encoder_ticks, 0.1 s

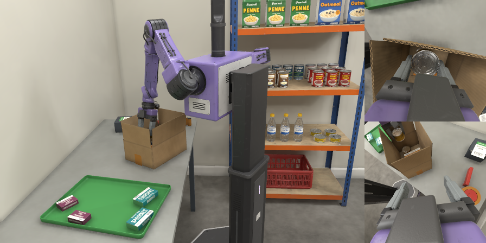R joints 81 95 91 122 -34 -65 -47, 425 -267 299, 20 71 -67, 96 -26 0, 94. L joints 142 -16 19 119 -20 -35 151, 392 153 175, -1 27 -96, 100 0 -1, 65. Torso joints 826. Base. Camera -673 1216 777, 57 -74 -35, -80 -60 -4
2975,3132,3083,3432,1664,1313,1518,94,3660,1871,2270,3400,1817,1645,3763,65,826,0,0,2048

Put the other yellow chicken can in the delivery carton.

2974,3133,3082,3432,1666,1313,1513,94,3514,1827,2226,3344,1691,1738,3852,60,826,0,0,2048
